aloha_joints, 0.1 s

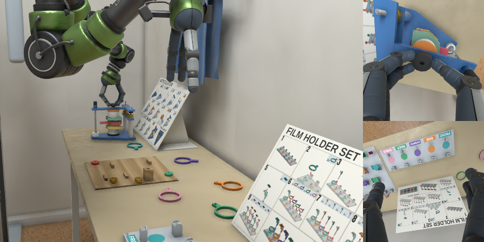R joints 38 -4 135 -35 -105 -137, 301 -470 401, 0 1 -100, 14 99 1, 126, tips 0 -75 146, 12 74 147, -12 74 147. L joints 51 31 45 -24 -104 -42, 371 640 161, 6 0 -100, -99 -16 -6, 24, tips 0 20 144, 12 -22 146, -12 -21 145. Torso joints 840. Base. Camera 47 -1145 481, 34 91 -22, 94 -34 3
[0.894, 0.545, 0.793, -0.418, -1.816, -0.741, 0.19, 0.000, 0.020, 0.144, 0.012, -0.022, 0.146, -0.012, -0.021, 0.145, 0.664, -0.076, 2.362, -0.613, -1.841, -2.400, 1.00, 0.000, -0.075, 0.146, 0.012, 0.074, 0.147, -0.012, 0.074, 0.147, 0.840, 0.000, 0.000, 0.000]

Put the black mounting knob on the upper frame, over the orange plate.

[0.860, 0.441, 0.955, -0.609, -1.602, -1.234, 0.07, 0.000, 0.000, 0.136, 0.012, -0.002, 0.138, -0.012, -0.004, 0.139, 0.662, -0.075, 2.363, -0.614, -1.842, -2.399, 1.00, 0.000, -0.075, 0.146, 0.012, 0.074, 0.147, -0.012, 0.074, 0.147, 0.840, 0.000, 0.000, 0.000]
